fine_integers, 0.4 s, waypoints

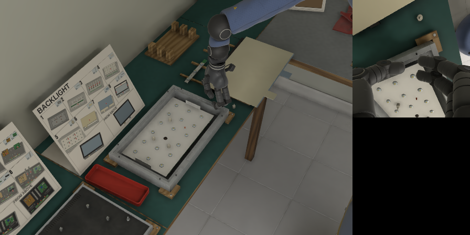R 771 -326 72, -1 0 -100, -88 47 1, 21, tips 0 -23 158, 15 21 160, -15 21 160. Base. Camera 235 790 1304, 37 -57 -74, -84 -54 0
77107,-32589,7185,16131,-26874,-49,2146,0,-2305,15830,1517,2114,16048,-1517,2068,15967,0,0,0

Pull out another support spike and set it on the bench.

82964,-25600,7182,8813,-30117,74,2094,0,-2298,15832,1517,2116,16039,-1517,2019,15965,9,-4,3
